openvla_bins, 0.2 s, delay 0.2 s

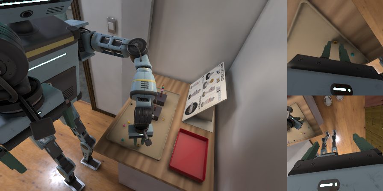R -209 102 320, -9 74 67, -46 56 -69, 110. L -24 238 745, -10 74 66, -99 2 -17, 26. Base. Camera 710, 9 -74 -66

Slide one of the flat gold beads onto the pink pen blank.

128 128 128 128 128 128 255 127 132 132 127 127 129 60 128 128 128
